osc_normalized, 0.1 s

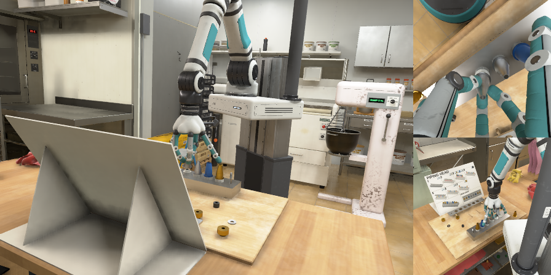R 419 226 101, 0 0 -100, 83 56 0, 14, tips 0 -14 146, 100 -33 140, 10 13 147, -9 12 146, -90 -29 145. Base. Camera 830 1071 361, -48 -85 -19, -87 48 6

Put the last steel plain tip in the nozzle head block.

[0.002, -0.001, -0.007, 0.000, 0.000, 0.000, 1.00, 0.000, 0.000, 0.000, 0.000, 0.000, 0.000, 0.000, 0.000, 0.000, 0.000, 0.000, 0.000, 0.000, 0.000, 0.000, 0.000, 0.000, 0.000]
